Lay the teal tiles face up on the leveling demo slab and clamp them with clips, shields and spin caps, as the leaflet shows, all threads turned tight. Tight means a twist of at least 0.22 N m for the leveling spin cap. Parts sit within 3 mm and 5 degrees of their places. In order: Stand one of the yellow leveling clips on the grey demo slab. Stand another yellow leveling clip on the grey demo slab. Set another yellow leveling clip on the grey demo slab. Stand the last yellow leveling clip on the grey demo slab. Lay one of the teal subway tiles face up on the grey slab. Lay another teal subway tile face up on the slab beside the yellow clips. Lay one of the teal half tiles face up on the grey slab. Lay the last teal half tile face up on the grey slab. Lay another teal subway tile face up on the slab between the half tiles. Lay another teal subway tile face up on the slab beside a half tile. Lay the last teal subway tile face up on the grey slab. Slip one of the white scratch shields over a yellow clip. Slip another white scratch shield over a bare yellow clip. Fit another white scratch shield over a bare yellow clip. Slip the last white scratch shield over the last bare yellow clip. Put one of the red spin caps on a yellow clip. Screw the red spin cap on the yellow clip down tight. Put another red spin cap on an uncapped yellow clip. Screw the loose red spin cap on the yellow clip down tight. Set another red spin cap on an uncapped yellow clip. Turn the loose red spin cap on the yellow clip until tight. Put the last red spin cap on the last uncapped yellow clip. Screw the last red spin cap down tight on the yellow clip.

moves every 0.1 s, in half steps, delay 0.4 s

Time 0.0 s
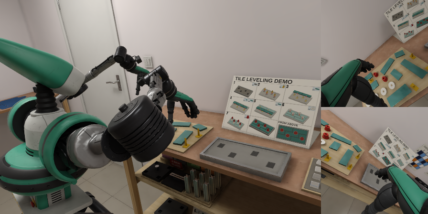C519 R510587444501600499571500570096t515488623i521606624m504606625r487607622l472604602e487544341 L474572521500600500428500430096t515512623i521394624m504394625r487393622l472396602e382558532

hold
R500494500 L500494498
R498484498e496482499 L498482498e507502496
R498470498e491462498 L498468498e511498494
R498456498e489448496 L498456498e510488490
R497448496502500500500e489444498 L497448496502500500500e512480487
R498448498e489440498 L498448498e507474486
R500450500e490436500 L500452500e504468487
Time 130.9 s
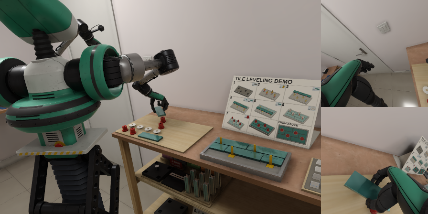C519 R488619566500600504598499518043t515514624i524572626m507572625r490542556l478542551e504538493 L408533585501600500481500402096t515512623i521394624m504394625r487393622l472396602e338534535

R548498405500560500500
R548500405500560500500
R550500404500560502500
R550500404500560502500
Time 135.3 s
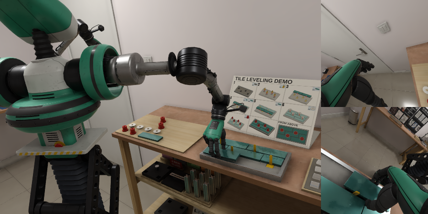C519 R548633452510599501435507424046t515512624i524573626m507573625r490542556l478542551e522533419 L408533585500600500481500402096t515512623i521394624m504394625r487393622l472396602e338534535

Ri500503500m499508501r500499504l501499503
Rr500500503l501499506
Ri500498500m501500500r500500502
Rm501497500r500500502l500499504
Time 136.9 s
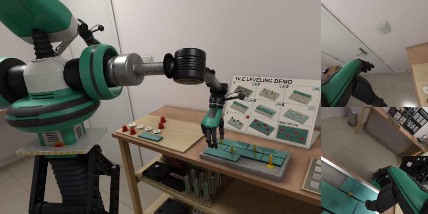C519 R546619454510599502435508424056t515511624i524582626m507583626r490540566l479539559e519532412 L407532585500600500481500402096t515512623i521394624m504394625r487393622l472396602e338533535

R415496574499500504500
R415496574499500504500
R417498574499498506500
R417498574499498506500
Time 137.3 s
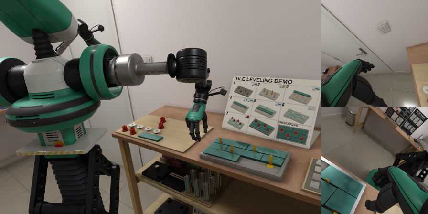C519 R530617469508600501436505423056t515511624i524582626m507583626r490540566l479539559e521533418 L408533585500600500481500402096t515512623i521394624m504394625r487393622l472396602e338534535

R417500576
R417500574499500504500
R417500574499500506500e497506588
R417500574499498506500
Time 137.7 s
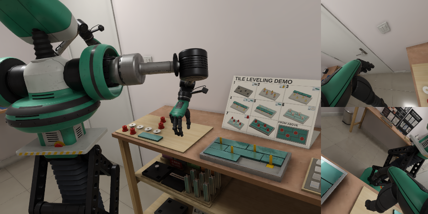C519 R513617484505600500437503423056t515511624i524582626m507583626r490540566l479539559e524534430 L408533585500600500481500402096t515512623i521394624m504394625r487393622l472396602e338534535

R419500573
R417504574501498504500
R419504573499500506500
R424514566
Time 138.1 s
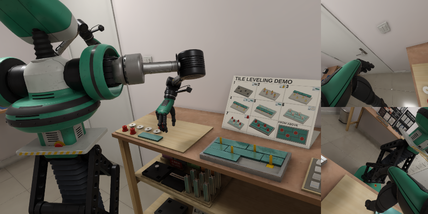C519 R496617500502600498437500422056t515511624i524582626m507583626r490540566l479539559e525537447 L408533585500600500481500402096t515512623i521394624m504394625r487393622l472396602e338534535

R436524556501500504500
R458536535
R483538516
R496528503
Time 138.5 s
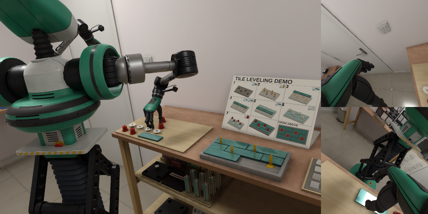C519 R479618515499600497437497422056t515511624i524582626m507583626r490540566l479539559e521539466 L407533585500600500481500402096t515512623i521394624m504394625r487393622l472396602e338534535

hold
hold
hold
R504520497
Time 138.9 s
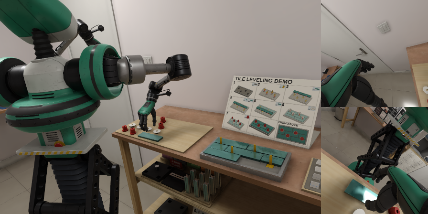C519 R472625522498600497438497422056t515511624i524582626m507583626r490540566l479539559e515543477 L407533585500600500481500402096t515512623i521394624m504394625r487393622l472396602e338534535

R505540495500498500500
R505550493
R501544496e492512510
R502538498
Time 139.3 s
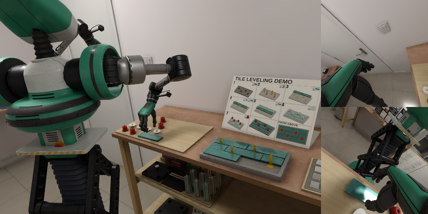C519 R472626522498600498438497422056t515511624i524582626m507583626r490540566l479539559e515543477 L407533585500600500481500402096t515512623i521394624m504394625r487393622l472396602e338534535

R500530500
R500518498
hold
hold
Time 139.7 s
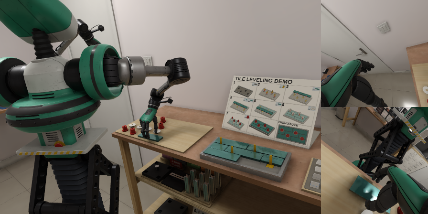C519 R473636521498600497438497421056t515511624i524582626m507583626r490540566l479539559e514546478 L408533585500600500481500402096t515512623i521394624m504394625r487393622l472396602e338534535

Rt500503500i500498500m500497500
R500504500t500505500i500496500m500495500
Ri500496500m500494500
Rt500505500i500495500m500494500
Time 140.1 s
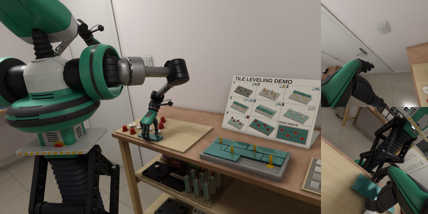C519 R473638521498600498438498421057t515510624i524582626m507583626r490540566l479539559e513548479 L407533585501600500481500402096t515512623i521394624m504394625r487393622l472396602e338534535

Ri500494500m500494500
Rt500505500i500494500m500494500
Rt499500500i500494500m500499500
Ri500493500
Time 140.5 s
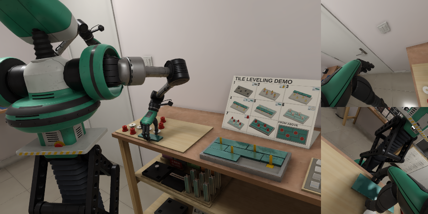C519 R473638521499600498438498421052t515512624i524579626m507578626r490540566l479539559e513548479 L407533585500600500481500402096t515512623i521394624m504394625r487393622l472396602e338534535

Rt500502500i500498499m500498499
Rt500513499i499495498m499493498r500500499l500500499
Rt501524497i498491498m499488497r500500497l500500497
Rt502530494i498488497m499488496l501500497
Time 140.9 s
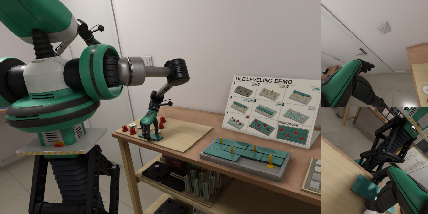C519 R473638521499600499438498421047t515511624i524573626m507574626r490540566l479539559e513548479 L407533585500600500481500402096t515512623i521394624m504394625r487393622l472396602e338534535

R500502498r500500497
R499492496i499487497m500488496r500500497l501501498
R499482496l501500498
R500472498t501528494m500487496r500500497l500500498
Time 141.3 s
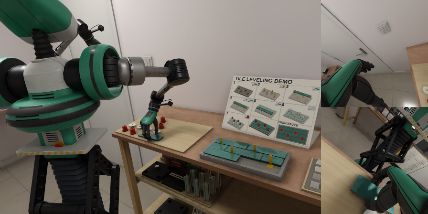C519 R473638521499600499438498421043t515512624i523570625m506571625r490540564l478539558e513548479 L407533585500600500481500402096t515512623i521394624m504394625r487393622l472396602e338534535

R500472500r500500497l500500498
R500480500
Rr500501498l500501498
hold
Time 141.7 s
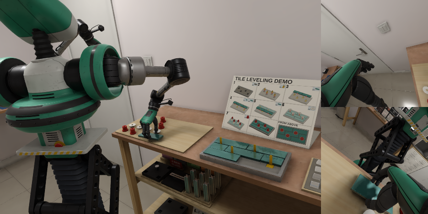C519 R473636520498600498438497421042t516514624i524571625m506571625r490540561l479540555e513547479 L408533585500600500481500402096t515512623i521394624m504394625r487393622l472396602e338534535

hold
R500468500r499501498l500501499
R501440496500502500500
R510426478500516500500
R519438453498534500500m499486495r500502499
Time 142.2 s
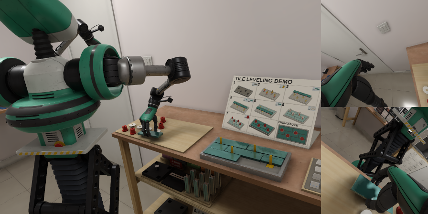C519 R473633520498600498438497421042t515514624i524571625m506571625r491541558l479541552e514546478 L408533585500600500481500402096t515512623i521394624m504394625r487393622l472396602e338534535

R527458433498548500500
R531482422498556502500
R533494418498560502500
R535496420498560500500
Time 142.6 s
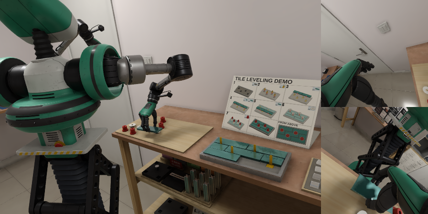C519 R473624519498600498435497424042t515514624i524571625m506571626r490541556l478542551e517542473 L407533585501600500481500402096t515512623i521394624m504394625r487393622l472396602e338534535

R538496423498560500500
R541496429498560502500
R546498436498560502500
R553498440498560502500e469482386
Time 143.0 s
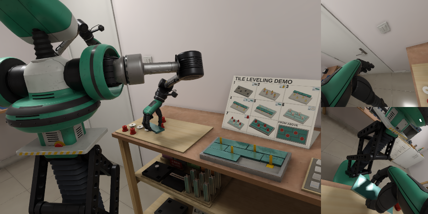C519 R479619504497600498412496453042t515514624i524571625m506571625r490543556l478542551e524538449 L408533585500600500481500402096t515512623i521394624m504394625r487393622l472396602e338534535

R561498447498560500500e462482393
R566498452500560500500e456488403
R571496459500560500500e458484421
R578500464500560502500e461488436
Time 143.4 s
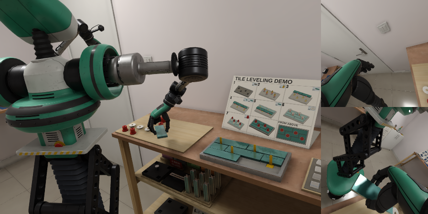C519 R487618490495600499400495494042t515514624i524571625m506571625r490543556l478542551e523533423 L407533585501600500481500402096t515512623i521394624m504394625r487393622l472396602e338534535

R584498471502560500500e463490446
R587500475502560500500e467494456
R587498475502560500500e467498460
R586498473500560500500e471500467
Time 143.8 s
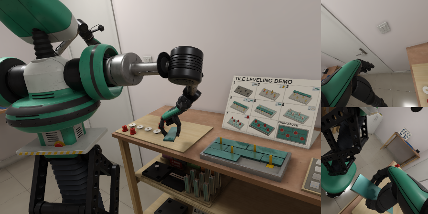C519 R500618479495600501407495536042t515514624i524571625m506571625r490543556l478542551e514530403 L408533585500600500481500402096t515512623i521394624m504394625r487393622l472396602e338534535

R586498471500560500500e471502469
R585498467502560500500
R584498463502560500500
R583500455502560500500
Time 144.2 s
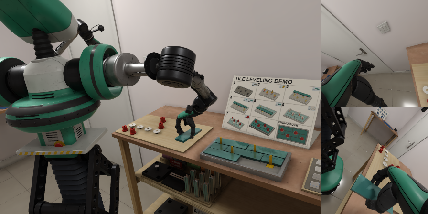C519 R518618474495600504430494572042t515514624i524571625m506571625r490543556l478542551e507528394 L408533585500600500481500402096t515512623i521394624m504394625r487393622l472396602e338533535

R582500449502560498500e473500475
R580500441502560498500e470504473
R579500435502560498500
R577502427502560500500
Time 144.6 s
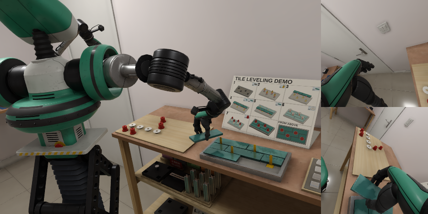C519 R535618467497600506467493594042t515514624i524571625m506571625r490543556l478542551e502529388 L408533585500600500481500402096t515512623i521394624m504394625r487393622l472396602e338534535

R576502424502560498500
R576500422502560498500
R576500420502560498500
R571504425502556498500
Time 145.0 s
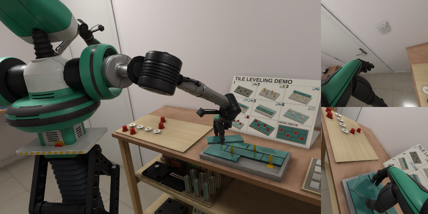C519 R552619455500600508509492599042t515514624i524571625m506571625r490543556l478542551e497529384 L408533585500600500481500402096t515512623i521394624m504394625r487393622l472396602e338533535

R550520445502540498500
R527538472500522498500
R509548492e505536503
R502546502498502498500e507538505
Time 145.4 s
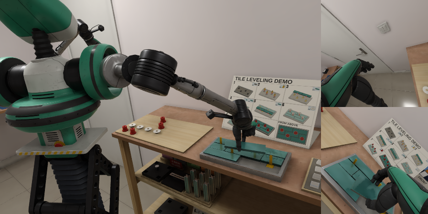C519 R568619439504600509549490587042t515514624i524571625m506571625r490543556l478542551e494527382 L408533585500600500481500402096t515512623i521394624m504394625r487393622l472396602e338533535

R498528502
R498508500
hold
hold
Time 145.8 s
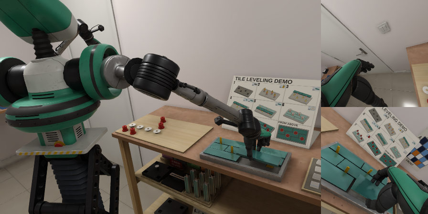C519 R575626431507599508565489575042t515514624i524571625m506571625r490543556l478542551e495532382 L408533585500600500481500402096t515512623i521394624m504394625r487393622l472396602e338533535

R501500506500502498500
R502502510
R500504508
R498504502
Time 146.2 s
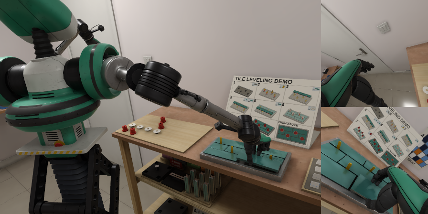C519 R575630431507599508565490575042t515514624i524571625m506571625r490543556l478542551e495535383 L408533585500600500481500402096t515512623i521394624m504394625r487393622l472396602e338533535

R500508500
R500512500
R502510500
R504506499
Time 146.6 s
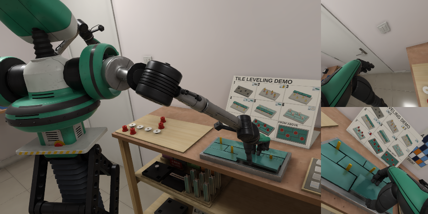C519 R575631432508599507566489575042t515514624i524571625m506571625r490543556l478542551e496535383 L408533585500600500481500402096t515512623i521394624m504394625r487393622l472396602e338533535

R504502497
R500500500t501521497i499490498m500489496
R500500500t500507500i500497500m500496499
Rt500499500i500501500m500501500
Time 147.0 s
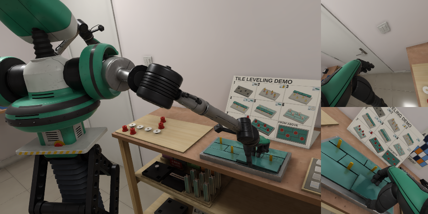C519 R575633432508599507566489575042t515514624i524571625m506571625r490543556l478542551e496537384 L408533585500600500481500402096t515512623i521394624m504394625r487393622l472396602e338533535

Rt500499500i500501500m500501500
Rt500498500i500502500m500502500
Rt500498500i500502500m500502500
Rt500494500i500507500m500507500r500499501l500499501
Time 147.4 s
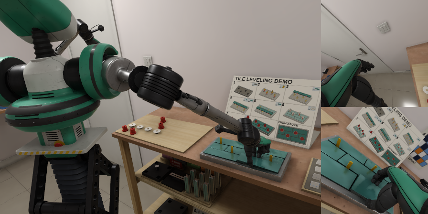C519 R575633432508599507566489575043t515513624i524571626m506571626r490543556l478542551e496537384 L407533585500600500481500402096t515512623i521394624m504394625r487393622l472396602e338533535

Ri500508500m500508500r500499502l500498504
Rr500498506l500499503
Rr500499504l501498503
Rl501499505
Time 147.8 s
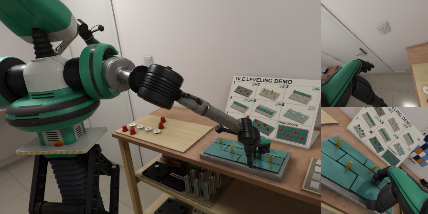C519 R575633432508599507565489575046t515512624i524573626m506574626r490543556l478542551e496537384 L407533585500600500481500402096t515512623i521394624m504394625r487393622l472396602e338533535

Rr500498503
Rt500499500r500498503
Rt500503500r500499503
Rr500500502
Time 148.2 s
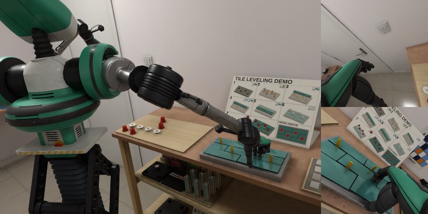C519 R575633432508599507566489575057t515509624i524581626m506581626r490541561l478540555e496537384 L407533585500600500481500402096t515512623i521394624m504394625r487393622l472396602e338533535

R500494502t500503500
R500472502t500503500r500501501
R496446503500498500500r500501501
R484432513500490500500t500503500
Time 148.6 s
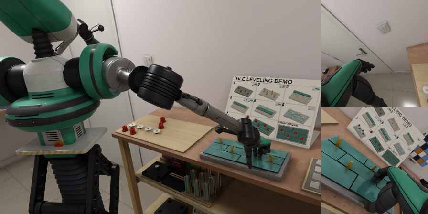C519 R575633432508599507566489575058t515508624i524581626m506581626r490539564l479539559e496537384 L408533585500600500481500402096t515512623i521394624m504394625r487393622l472396602e338533535

R467434531500478500500t500502500
R447456553498462500500
R433480571498450502500e498500498
R426494580498442502500
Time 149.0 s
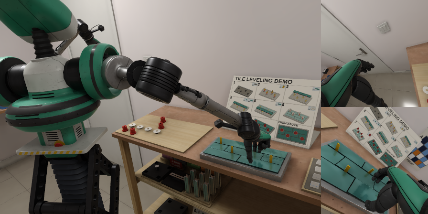C519 R575626432508599507565489575056t515511624i524581626m506582626r490540565l479539559e496533383 L408533585500600500481500402096t515512623i521394624m504394625r487393622l472396602e338533535

R425498582498442502500
R423498583498442500500
R423496583498442500500
R422496581500440502500e529510525
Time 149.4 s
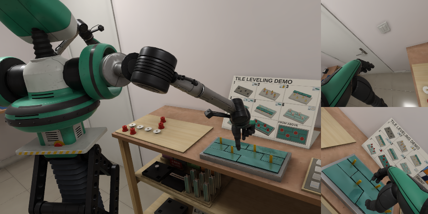C519 R564618444506600508541490590054t515512624i524581626m506582626r490540566l479539559e494526382 L407533585500600500481500402096t515512623i521394624m504394625r487393622l472396602e338533535

R420498581498442502500e532514528
R423500583498442500500e540512539
R423498583498442500500e546506548
R423500583500442500500e550506557
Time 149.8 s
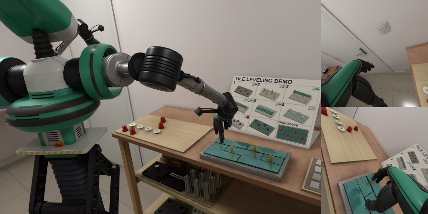C519 R548618461502600508501492600054t515512624i524581626m506582626r490540566l479539559e498527385 L408533585500600500481500402096t515512623i521394624m504394625r487393622l472396602e338533535

R423498583500442500500e549512564
R423498583498442500500e549514570
R422500581498442500500
R423498583500442500500
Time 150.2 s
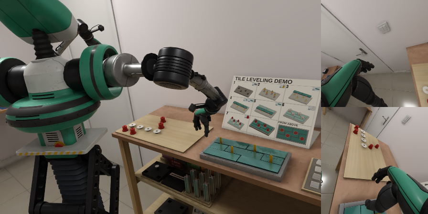C519 R533618478499600507461493592054t515512624i524581626m506582626r490540566l479539559e506529393 L408533585500600500481500402096t515512623i521394624m504394625r487393622l472396602e338534535

R423500583500444500500
R423500583498444498500
R422500581500442498500
R420502581500442498500
